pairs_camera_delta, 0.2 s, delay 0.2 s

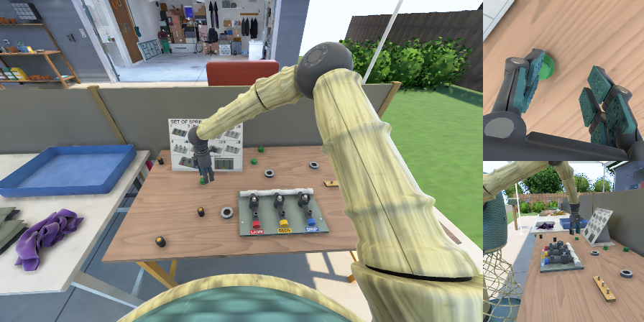R -177 73 818, 0 76 65, 50 56 -66, 56. Base. Head 0 41. Camera 665, 0 -76 -65

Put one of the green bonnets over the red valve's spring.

position x=-29 y=+0 z=+24 rotation rx=+0.6 ry=-0.2 rz=+0.1 | base forward=+0 left=+0 turn_left=+0.0
